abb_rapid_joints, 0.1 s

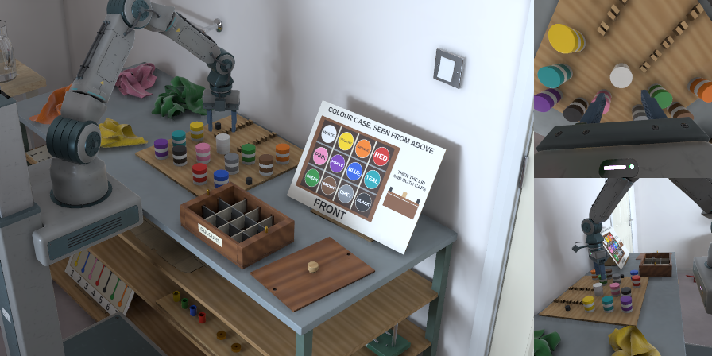R joints -25 43 -24 96 22 47 -55, 598 73 890, -1 -1 -100, 71 -70 0, 62. Torso joints 522. Base. Camera -776 -1735 2108, 56 64 -53, 76 -65 0
MoveAbsJ [-24.9,42.7,-24.3,95.7,22.0,46.9,-54.6], vmax, fine, tool0;
g_MoveTo 61.7;
Set_torso [522.1];
Set_base [0.0,0.0,0.0];

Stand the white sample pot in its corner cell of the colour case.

MoveAbsJ [-25.0,44.8,-23.3,93.4,22.6,46.6,-54.1], vmax, fine, tool0;
